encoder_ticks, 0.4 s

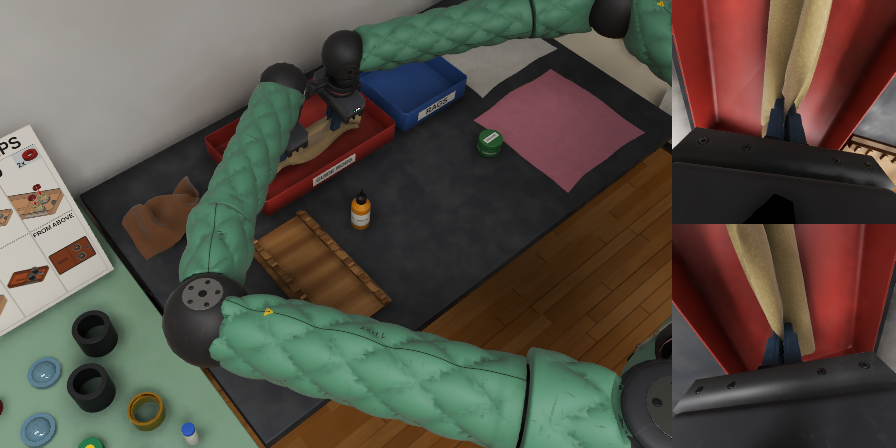R joints 88 18 -97 79 80 -77 -27, 913 49 44, 17 0 -98, 98 0 17, 3. L joints 86 38 -94 88 79 -77 -38, 911 189 45, 17 -1 -99, -99 -1 -17, 3. Torso joints 664. Base. Camera 106 683 1091, 46 -37 -81, -62 -78 0
3044,2248,950,2948,2953,1168,1744,3,3028,2481,977,3052,2946,1177,1619,3,664,0,0,2048

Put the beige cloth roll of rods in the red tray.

3029,2230,974,2894,3029,1107,1690,0,3025,2460,983,3002,3026,1116,1577,0,669,0,0,2048
